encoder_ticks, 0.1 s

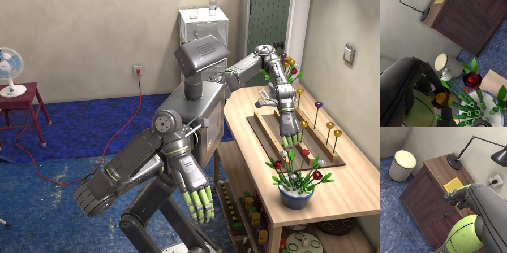R joints 92 112 -32 128 -82 113 -132, 200 -460 433, -1 0 -100, 82 -57 0, 96, tips 15 -12 123, 21 106 124, 4 106 125, -13 107 122, -28 104 102. L joints 115 67 -113 136 93 -39 -13, 360 128 247, 24 -5 -97, -21 97 -10, 15, tips 17 -24 106, 17 -66 108, 6 -44 73, -10 -40 65, -22 -39 58. Torso joints 448. Base. Camera 472 -1177 1149, -31 79 -53, 93 36 -2
3090,3326,1679,3510,1116,3332,541,96,15,-12,123,21,106,124,4,106,125,-13,107,122,-28,104,102,3358,2806,765,3593,3105,1604,1902,15,17,-24,106,17,-66,108,6,-44,73,-10,-40,65,-22,-39,58,448,0,0,2048

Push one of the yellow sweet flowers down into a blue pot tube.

3090,3326,1679,3510,1116,3332,541,96,15,-12,123,21,106,124,4,106,125,-13,107,122,-28,104,102,3354,2806,763,3593,3099,1606,1903,15,17,-25,106,17,-65,107,6,-44,72,-10,-40,65,-21,-40,58,448,0,0,2048
